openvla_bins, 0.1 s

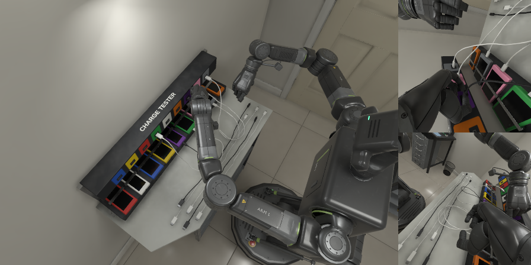R 205 -163 1093, 1 48 88, -55 73 -40, 11, tips 18 29 107, 17 65 108, 7 43 74, -10 41 65, -21 39 59. L -35 -146 1060, -57 1 82, -57 71 -40, 4, tips 18 -33 106, 19 -59 108, 6 -45 62, -10 -43 56, -22 -42 51. Base. Camera 1049, -1 -48 -88

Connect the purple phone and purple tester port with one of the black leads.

128 128 128 128 128 128 29 128 128 128 128 128 128 128 128 128 128 128 128 128 128 128 127 128 128 128 128 128 0 128 128 128 128 128 128 128 128 128 128 128 128 128 128 128 128 128 128
